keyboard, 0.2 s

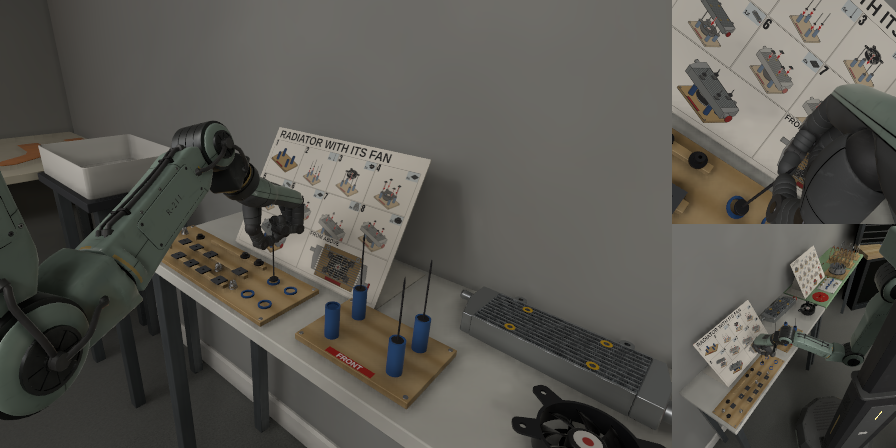R -103 358 732, 8 99 9, 65 -12 75, 0, tips 22 46 129, 25 64 131, 8 52 83, -13 49 74. Base. Camera 445, 1 39 92, 100 -4 0

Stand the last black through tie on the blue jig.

> d13 r13 s18
